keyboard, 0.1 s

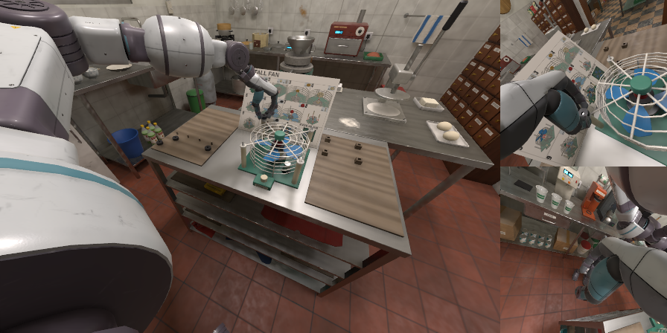R 638 211 -64, 0 100 0, -76 0 -64, 36, tips 21 30 153, 30 86 155, 6 86 155. L 62 350 678, 0 100 1, -93 0 -37, 19, tips 22 -38 153, 29 -77 154, 6 -78 154. Base. Head 45 45. Camera 496, 0 70 71, 100 0 0

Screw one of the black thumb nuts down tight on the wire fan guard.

L> e7 x15
